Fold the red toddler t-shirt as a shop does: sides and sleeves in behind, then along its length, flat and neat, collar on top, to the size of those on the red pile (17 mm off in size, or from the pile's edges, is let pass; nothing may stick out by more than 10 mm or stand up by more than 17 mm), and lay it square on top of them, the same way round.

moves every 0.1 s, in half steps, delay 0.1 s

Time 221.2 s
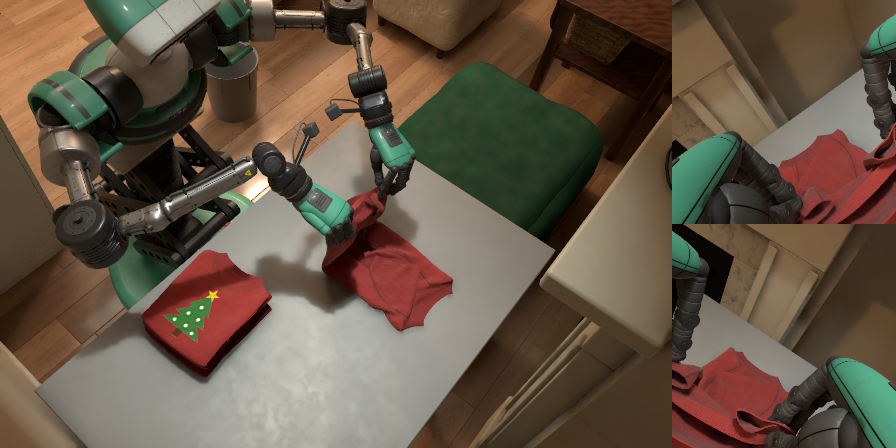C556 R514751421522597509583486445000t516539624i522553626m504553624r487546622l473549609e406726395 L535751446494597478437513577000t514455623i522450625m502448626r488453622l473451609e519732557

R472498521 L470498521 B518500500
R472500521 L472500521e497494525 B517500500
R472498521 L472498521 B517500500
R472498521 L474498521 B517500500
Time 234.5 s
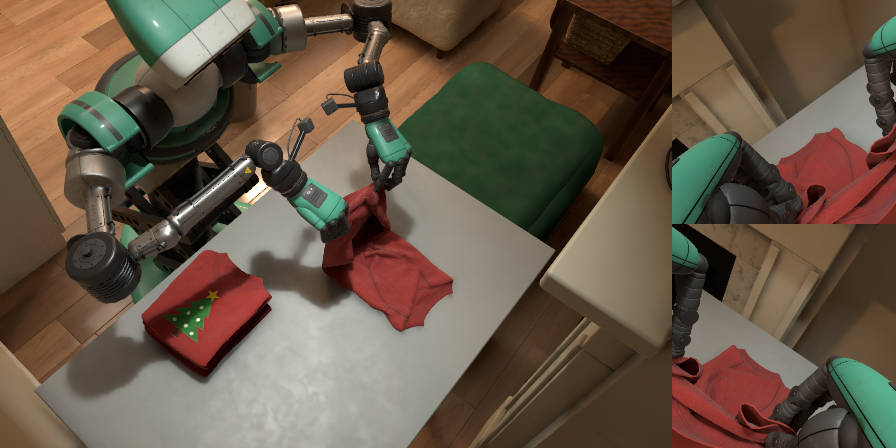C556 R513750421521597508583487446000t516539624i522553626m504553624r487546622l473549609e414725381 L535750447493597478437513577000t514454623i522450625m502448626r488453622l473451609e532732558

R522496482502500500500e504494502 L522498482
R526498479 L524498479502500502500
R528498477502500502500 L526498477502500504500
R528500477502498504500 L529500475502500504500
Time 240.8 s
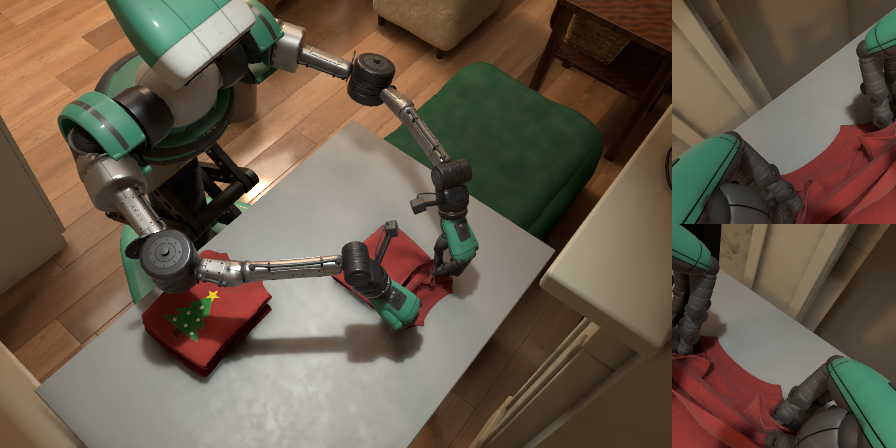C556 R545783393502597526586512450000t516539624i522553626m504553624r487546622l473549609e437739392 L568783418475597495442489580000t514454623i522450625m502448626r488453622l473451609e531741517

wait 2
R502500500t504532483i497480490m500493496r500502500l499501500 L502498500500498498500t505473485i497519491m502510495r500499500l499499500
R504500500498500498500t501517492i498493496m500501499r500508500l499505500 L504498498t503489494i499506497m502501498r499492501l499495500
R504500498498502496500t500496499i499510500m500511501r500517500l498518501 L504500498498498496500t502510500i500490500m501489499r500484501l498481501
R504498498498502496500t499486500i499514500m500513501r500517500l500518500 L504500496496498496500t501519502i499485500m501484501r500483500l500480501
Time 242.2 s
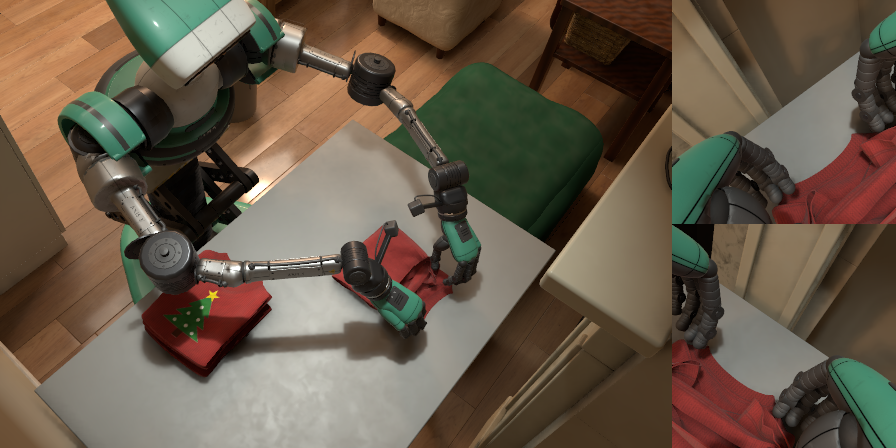C556 R547783392508598521585504448026t515526624i521567625m504568625r487568622l472570610e437739392 L570783416481598489439497579026t515474624i521433625m504433625r487432621l473430610e531742519

L500498500
hold
hold
R504500498498502496500 L506498495498500498500
R509500493495502494500e502494502 L511498491498500496500
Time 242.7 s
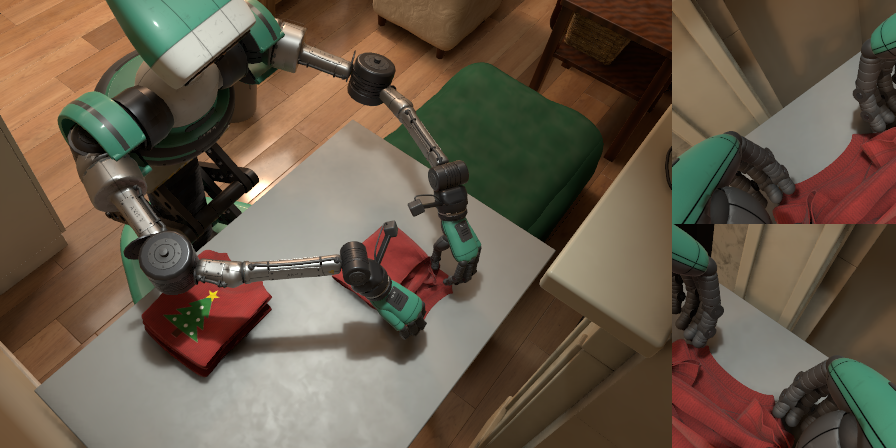C556 R548784391510598520585502447026t515526624i521567625m504568625r487568622l472570610e437739392 L571783415481598489439498579026t515474624i521433625m504433625r487432621l473430610e531742518

R513500489495502494500 L513500489495500494500
R513498489495502494500 L513500489495498494500
R513500489495502494500 L515502488495498494500
R515498488493502495500 L517498486495498492500
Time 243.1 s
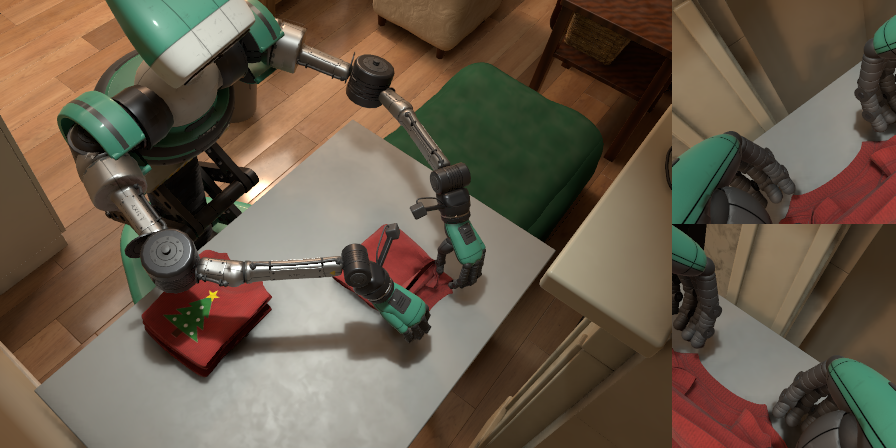C556 R550784389513598517585498447026t515526624i521567625m504568625r487568622l472570610e438739393 L574783413485598486438502579026t515474624i521433625m504433625r487432621l473430610e530742516

R518498484493502495500 L516498484493498493500
R520498484493502493500 L518498484493498493500
R518500484495502492500 L518500484493498495500
R518498484493502493500 L518498484495498492500
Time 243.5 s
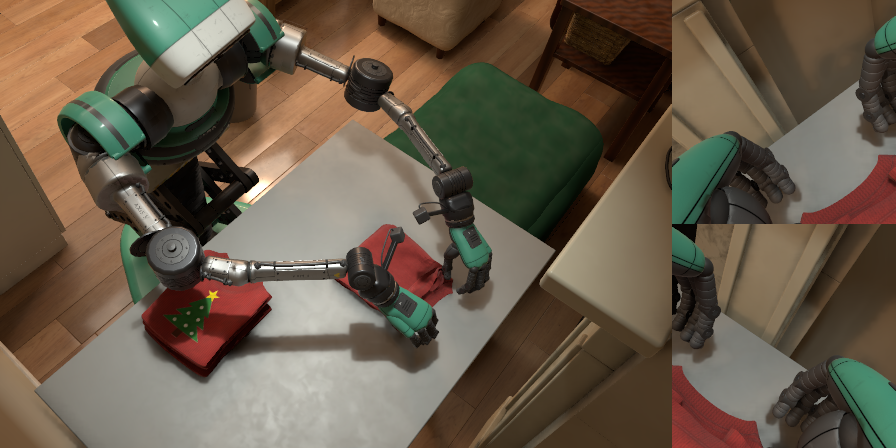C556 R554784385517598512584492446026t515526624i521567625m504568625r487568622l472570610e440739394 L578783410489598481438508578026t515474624i521433625m504433625r487432621l473430610e529742513

R517490486493502493500 L514492484495498492500
R513482489493502493500 L515482488493498493500
R509474491495502492500 L509474493493498495500
R506472495495502494500 L504470496493498495500
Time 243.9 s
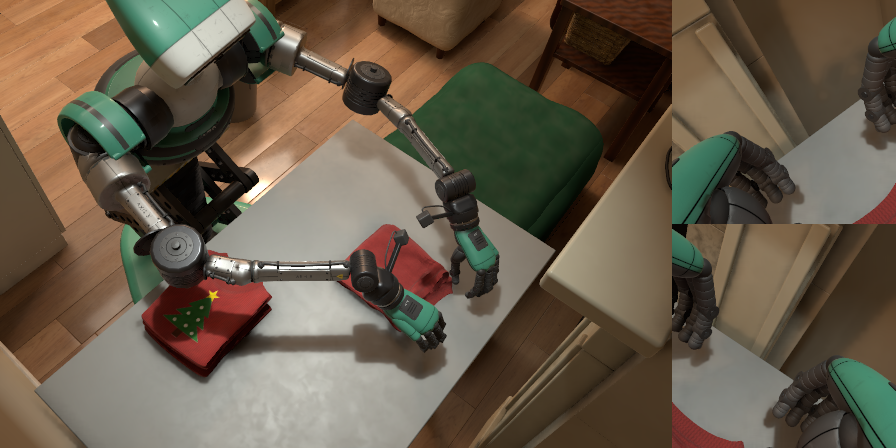C556 R558781383522597508582486445026t515526624i521567625m504568625r487568622l472570610e441738395 L581780407494597478437514577026t515474624i521433625m504433625r487432621l473430610e528741511

R500472500496502496500 L500472498
R496474502496500496500 L498474502498500496500
R494476503498500496500 L496476504498500496500
R494478505 L495478507
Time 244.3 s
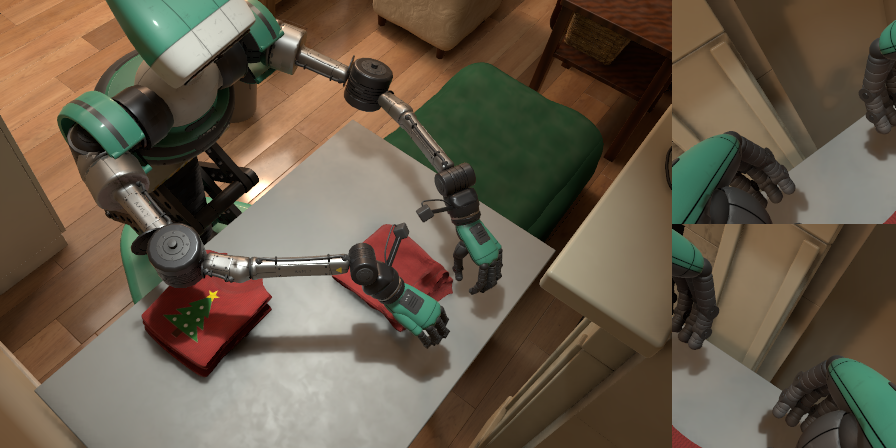C556 R557775383525597505581482445026t515526624i521567625m504568625r487568622l472570610e440737394 L580775407497597475437518576026t515474624i521433625m504433625r487432621l473430610e529740513

R493478507498502498500 L493480507498500498500e510488519
R491478509e489486489 L491480509498498498500e510488521
R489480509498500498500e487486489 L489480509498498496500
R489482509498500498500e487488491 L489480509
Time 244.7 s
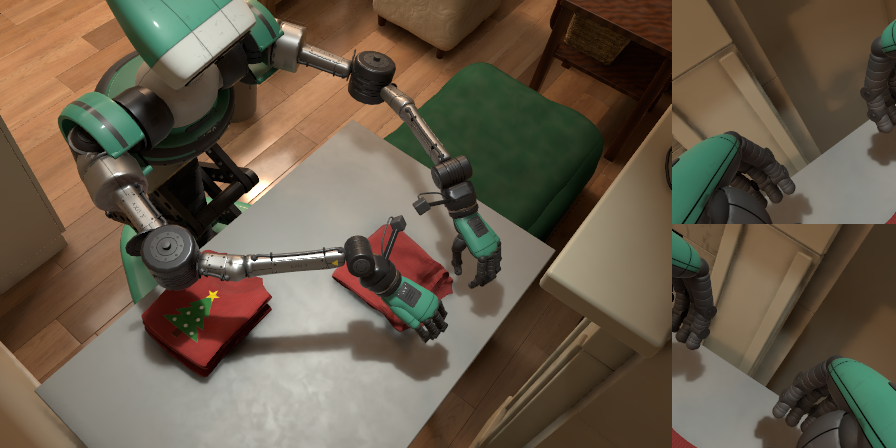C556 R556771384526596504581480445026t515526624i521567625m504568625r487568622l472570610e438735392 L579771408499596474437520575026t515474624i521433625m504433625r487432621l473430610e531738518

R493490507 L493488507
hold
hold
hold
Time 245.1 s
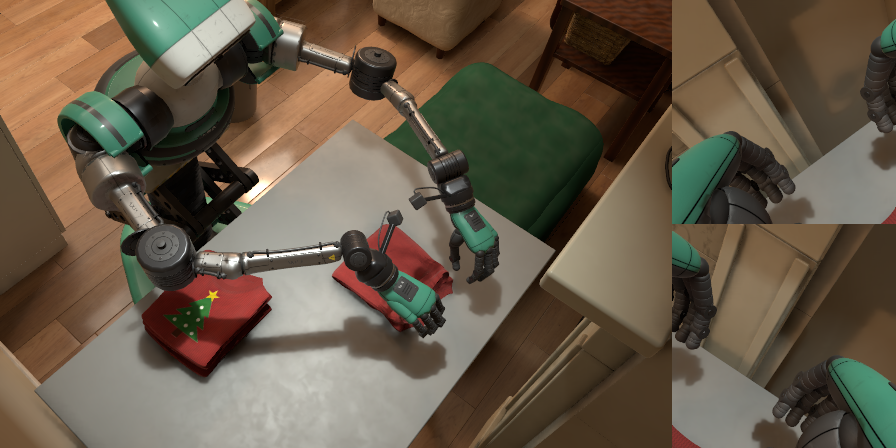C556 R555770385526596503581480445026t515526624i521567625m504568625r487568622l472570610e437734392 L578770409499596474437520575026t515474624i521433625m504433625r487432621l473430610e532738519

hold
L498496500
L498496500
R500498502 L498496498
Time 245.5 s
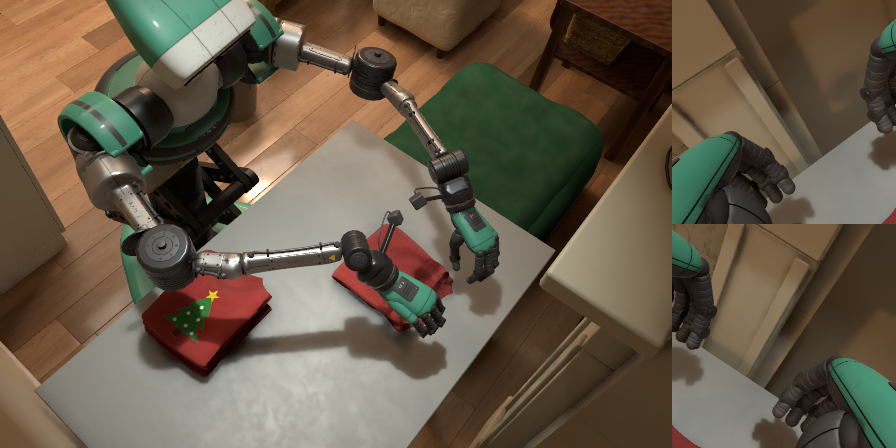C556 R555770385527596503581480445026t515526624i521567625m504568625r487568622l472570610e437734392 L578770409499596473437520575026t515474624i521433625m504433625r487432621l473430610e532738519

hold
hold
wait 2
Lt515495500i501489501m500495502r500499500
Lt539476492i502465498m499472504r499487503l498495500
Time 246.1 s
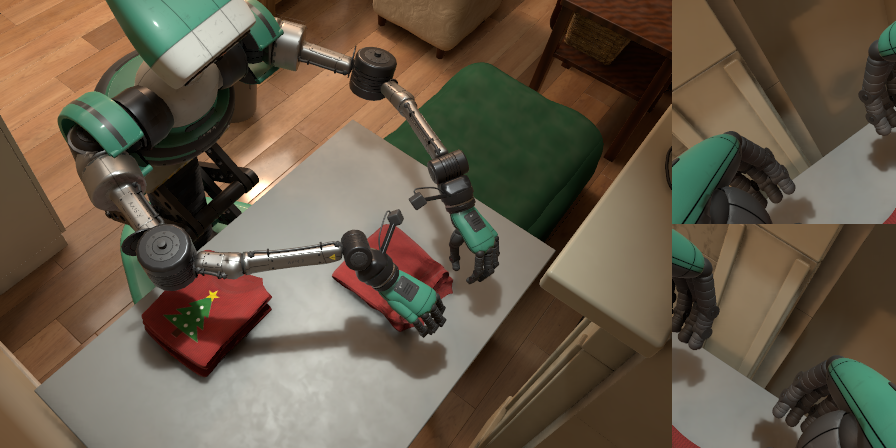C556 R555770385527596503581480445026t515526624i521567625m504568625r487568622l472570610e437734392 L578770409499596473437520575027t518473624i521430626m504432626r487432621l473430610e532738519

Lt549457477i504442486m500441496r498461500l495485499
Lt535443462i505443476m500428479r497444490l490464489
Lt503442455i504462476m501450478r496440474l490457480
Lt492464470i502481483l493465479
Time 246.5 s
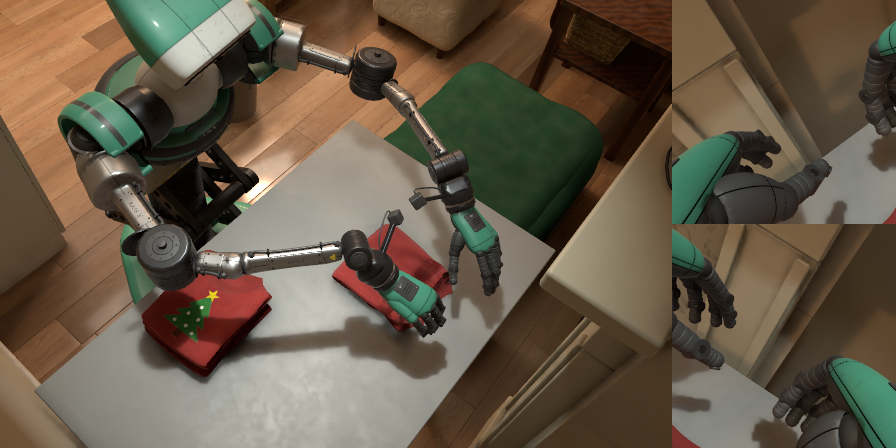C556 R555770385527596503581480445026t515526624i521567625m504568625r487568622l472570610e437734392 L578770409499596474437520575042t572424595i525369609m504364617r485383618l465404605e532738519

Lt485483489m501490491r499484486
Lt491496499i500496496m500493493r500496495l499494493
Lt495498500r500498497l499498497
Rt515505500i501511501m500505502r500501500 Lr500498498
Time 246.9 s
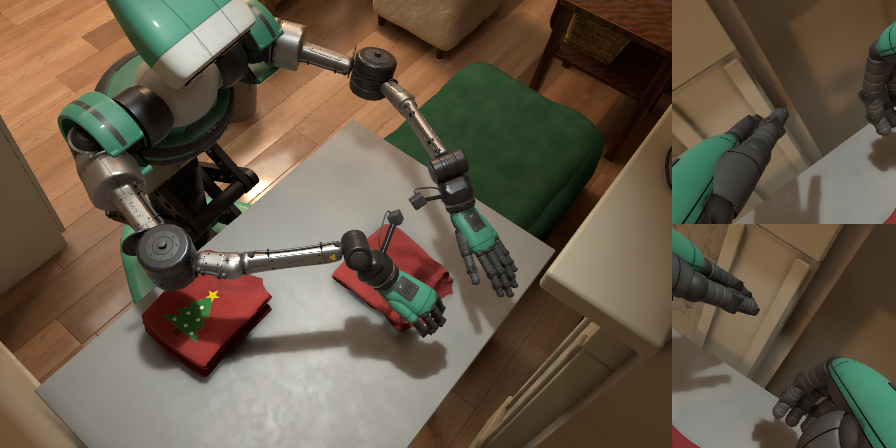C556 R555770385527596503581480445026t515526624i521567625m504568625r487568622l472570610e437734392 L578770409499596473437520575029t556397574i527357597m504348603r483357599l460378587e532738519

Rt539524492i502536498m500522505r500512502l499504500
Rt549544477i504556486m500555498r498541499l495515499 Ll500498497
Rt535557462i505560473m500567484r497557490l490536489
Rt502558455i503535480m500553478r496560474l490543480
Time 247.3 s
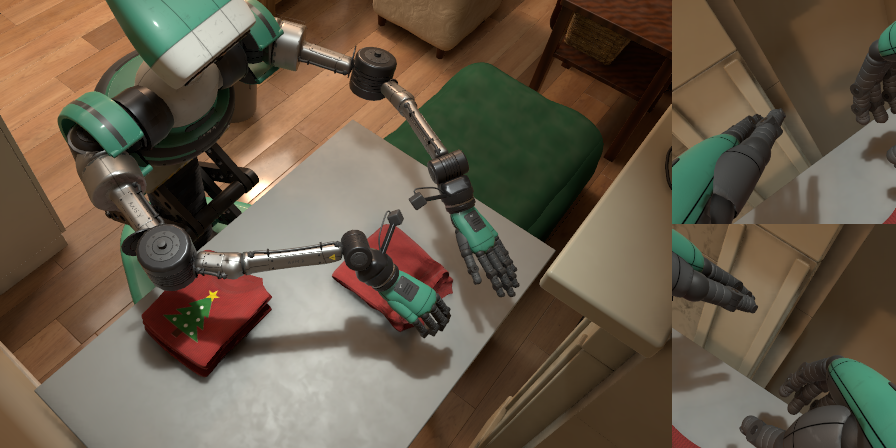C556 R555770385527596503581480445041t568566604i525624614m504621625r485607622l467587608e437734392 L578770409499596474437520575029t556396574i527356597m504347602r482355597l461379588e532738519

Rt488538470i501515488m500527483l493533479
Rt488517488i501507493m501511491l497517486
Rt493504499i501506494m501508492r500505495l499507493
R496498502t497501500 L498498502
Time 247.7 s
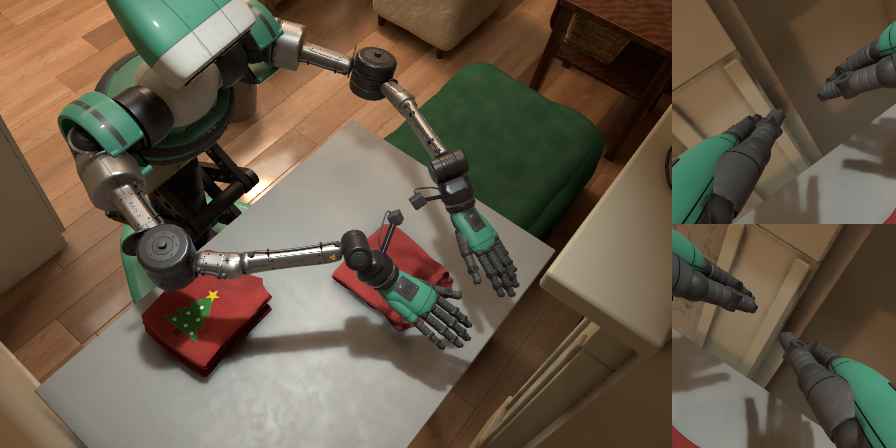C556 R555770385527596503581480445027t558603574i527641600m504648607r482644599l460621587e437734392 L578770409499596474437520575029t556396574i527356597m504347602r482355597l461379588e532738519

R487500509498498500500m500504496 L489498511500504498500
R478502518496494500500r500501498l500501499 L478500522502506496500
R471504525494492501500 L473502527501508494500
R469504526494492501500 L473504529501508494500
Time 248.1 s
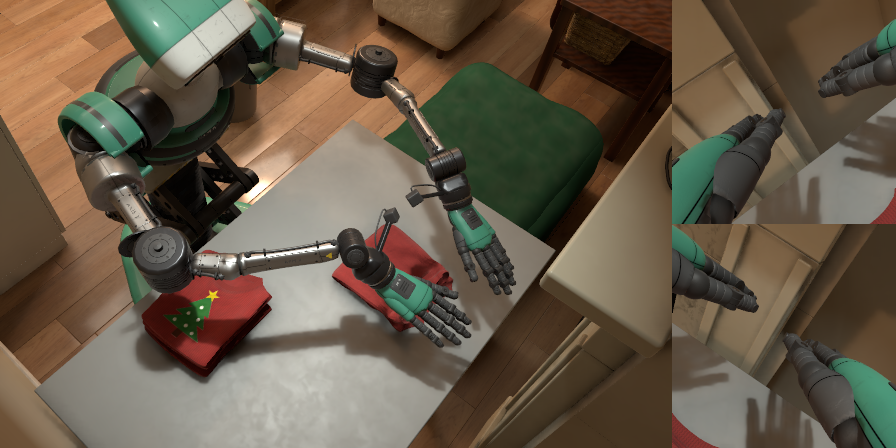C556 R552770387526596502582479447029t555604574i527643597m505654602r483645598l460623585e434734389 L575770412501597474439521577029t556396574i527356597m504347602r482355597l461379588e533739524

R469508526494492503500r500501498 L471508529501510494500
R471512525494492503500 L471510529503510494500
R471514525492490503500 L471514527503510494500
R469516526492490503500e477498488 L473518529503510494500
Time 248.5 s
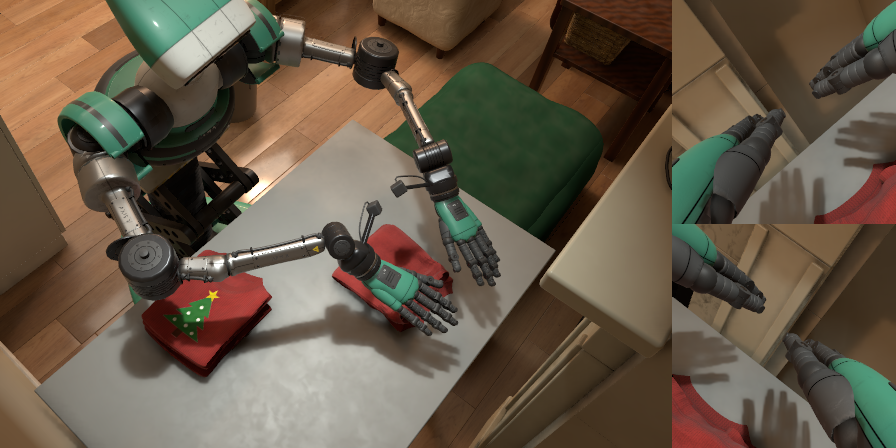C556 R546772392526597499585477453029t555604574i527643597m505654602r483642601l460623585e428735386 L570771418504597475446523581029t556396574i527356597m504347602r482355597l461379588e534740533

R469520526492490503500r499503497 L473522529503512492500
R471522525492490503500 L473522527503514492500
R472526523490488503500r499503496 L475526525503514492500
R476528519490488503500r500502497 L478526522503512492500
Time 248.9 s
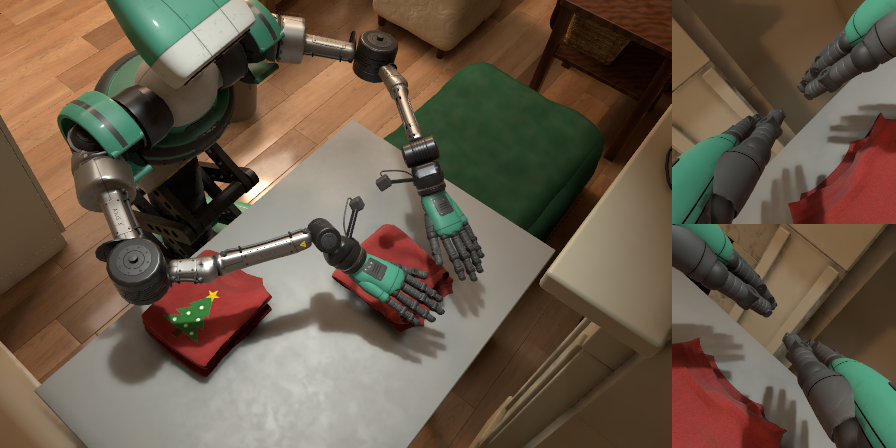C556 R540776397524597495589476461029t555604574i527643597m505654602r482645598l460623585e424736384 L564776423507597476454524586029t556396574i527356597m504347602r482355597l461379588e534742540

R478530518494490499500r500500499 L480528520499510492500
R480532516496492496500r500499501 L482532518497510494500
R481536514495492494500r500499501 L486536516496508496500
R485540510497494494500 L487540513494508497500e497512525
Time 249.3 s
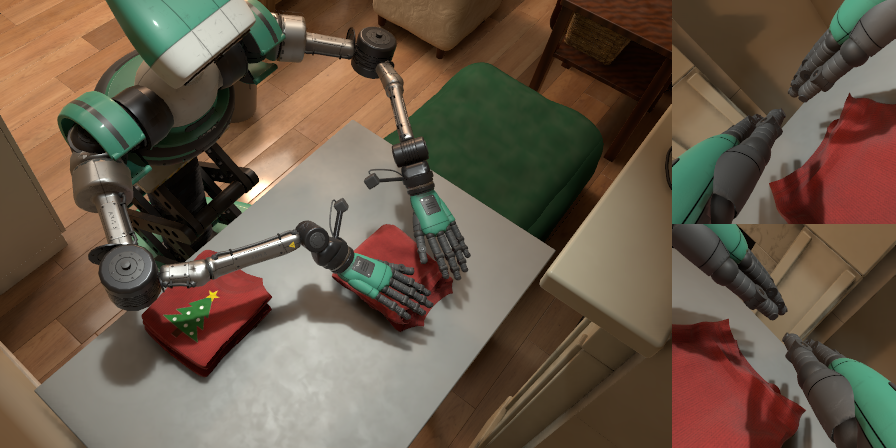C556 R535784401526596491591472469029t555604574i527643597m505654602r482645597l460623585e420740383 L560783428510596475463527589029t556396574i527356597m504347602r482355597l461379588e533745546

R491540507497494494500 L491540511494506497500
R494536503497496494500e490516499 L497538506494504499500
R500532498499498494500e496512500 L502534498496502498500
R505530493 L506532495
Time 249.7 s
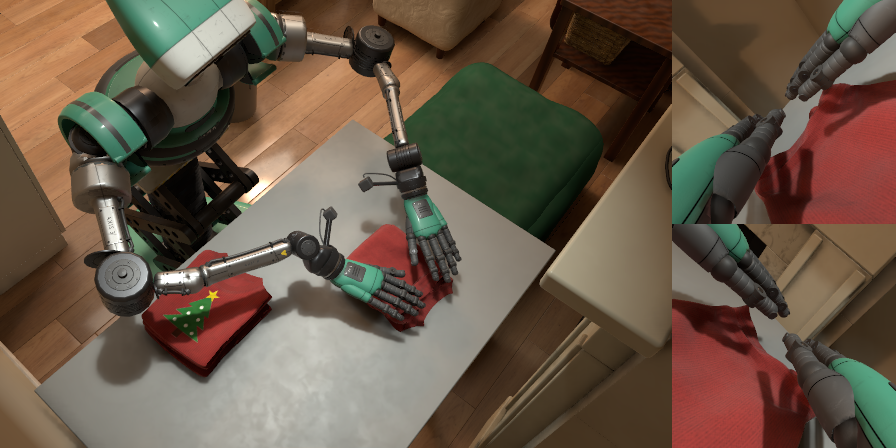C556 R534791402530595491591469472029t555604574i527643597m505654602r482645597l460623585e418743383 L559790429511595470466532589029t556396574i527356597m504347602r482355597l461379588e532748548

R511530491500500498500 L509530491498500500500
R513524491 L513524489
R507514493 L507516493498500500500
hold
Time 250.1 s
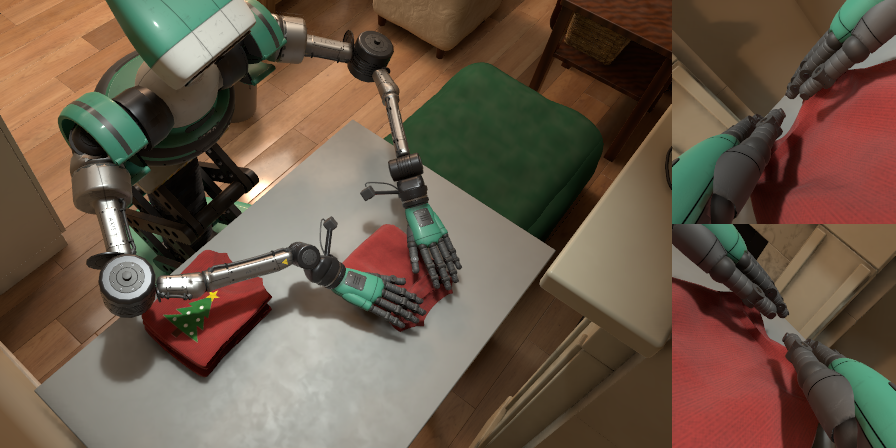C556 R536797400531595491590467472029t555604574i527643597m505654602r482645597l460623585e419746383 L561796427511595469466533588029t556396574i527356597m504347602r482355597l461379588e532750546

hold
L500498500
R500500500
R500504500 L500504500
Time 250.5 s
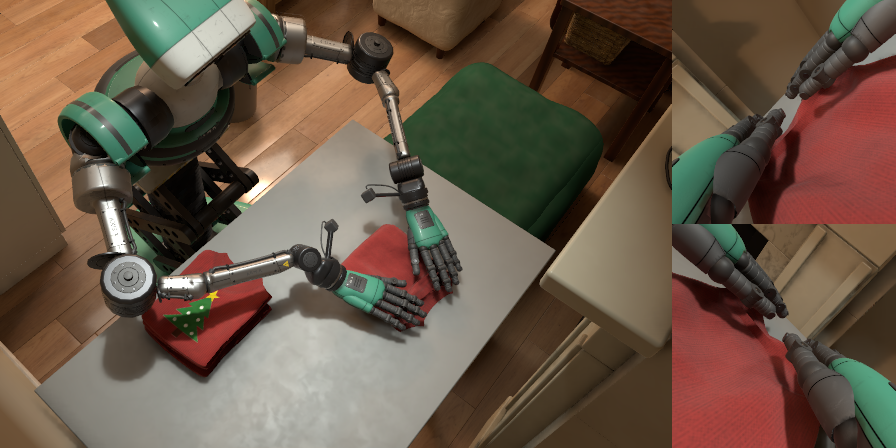C556 R536796400531594491590467472029t555604574i527643597m505654602r482645597l460623585e419746383 L561796427511594469466533588029t556396574i527356597m504347602r482355597l461379588e532750546

R500508500 L500506500
R500510502 L500508500
R500508502 L500510500
R500508500 L498510500
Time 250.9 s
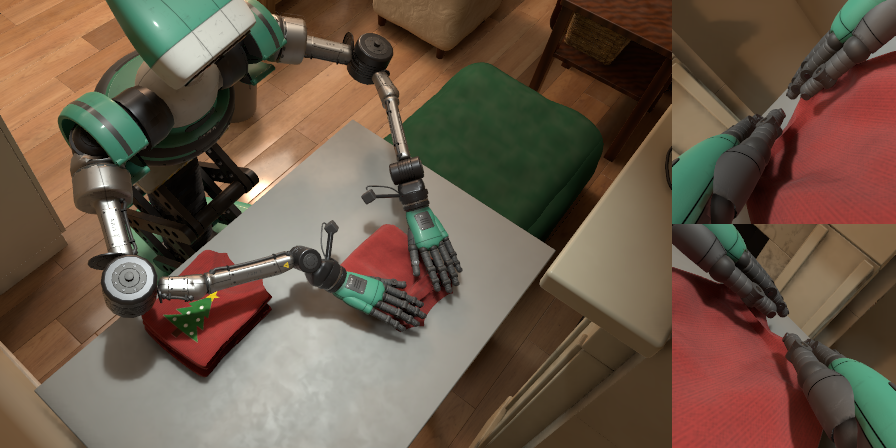C556 R536798400531594491590467472029t555604574i527643597m505654602r482645597l460623585e419747384 L561798427511594469466533588029t556396574i527356597m504347602r482355597l461379588e532751546

R500510500 L498510500
R500510500 L500510500
R500510500 L502510502
R500510500 L500510502
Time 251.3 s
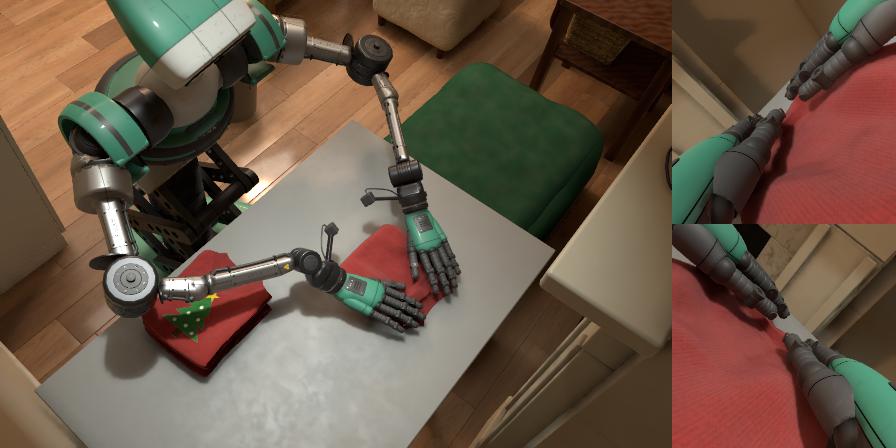C556 R536800400531594491590467472029t555604574i527643597m505654602r482645597l460623585e419748384 L561800427511594469466533588029t556396574i527356597m504347602r482355597l461379588e532752546

R498510500 L500508500
R498508500 L500508500
R500508500 L500510500
R500510500 L498510500
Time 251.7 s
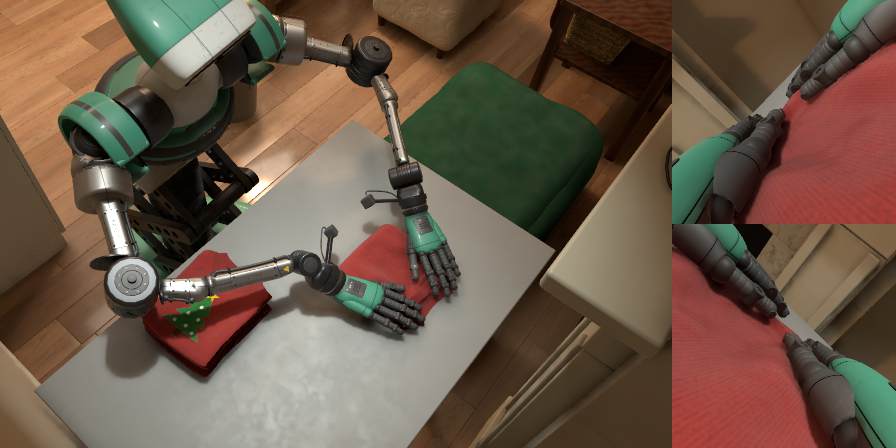C556 R536802400531594491590467472030t555604574i527644597m505654602r482645597l460623585e419749384 L561802427511594469466533588029t556396574i527356597m504347602r482355597l461379588e531753546

R500510502 L498510500
R500510500 L500508500
R500510500i499499500 L500508500
L500506500
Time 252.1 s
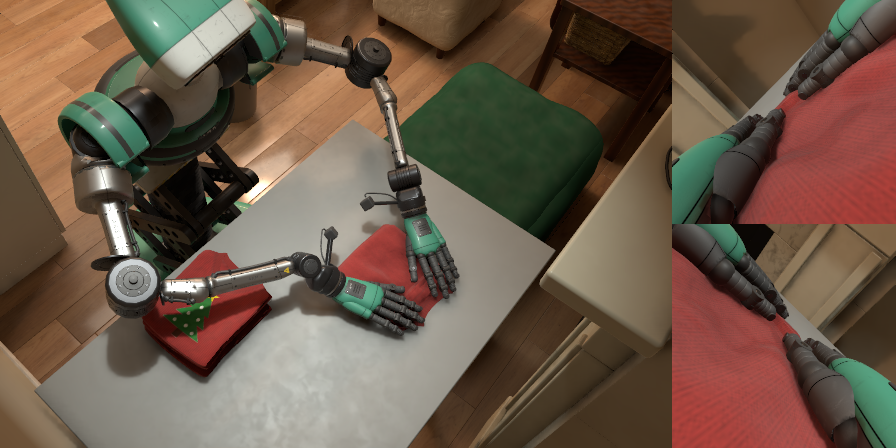C556 R536804400532594491590467472030t555604574i527644596m505654601r482645597l460623585e419750385 L561804427511594469466533588029t556396574i527356597m504347602r482355597l461379588e531754545

hold
Ri500499501
Rm500498501
Rm500498502
